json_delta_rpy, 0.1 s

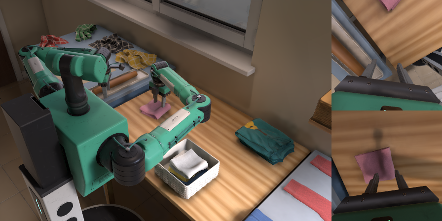R 579 162 78, -1 3 -100, 8 -100 -3, 46. L 385 354 143, 0 -1 -100, -72 -70 1, 60. Base. Camera -335 -861 1114, 54 57 -62, 73 -69 0

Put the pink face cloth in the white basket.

{"right": {"position": {"x": 1.4, "y": -0.4, "z": -6.6}, "rotation": {"roll": 1.1, "pitch": -0.3, "yaw": 1.1}}}
